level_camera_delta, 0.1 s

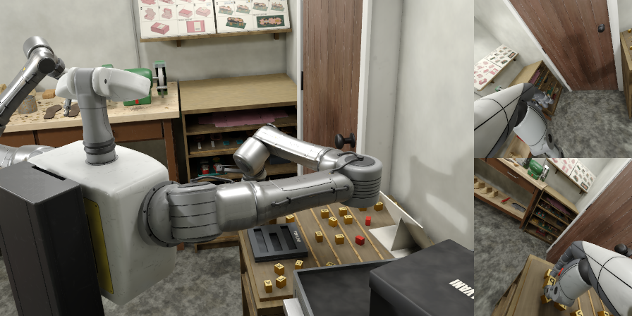R 9 744 1395, 0 100 2, 14 -2 99, 6, tips 16 35 134, 17 67 135, 7 47 73, -11 44 65. L -528 486 1618, 0 100 0, -64 0 -77, 104, tips 9 10 133, 25 -112 135, 6 -113 135, -11 -113 131. Camera 823, -2 39 92, 100 5 0

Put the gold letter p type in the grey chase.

R524490457504535499494t502521492i503481493m500500497r500501497 L500500500
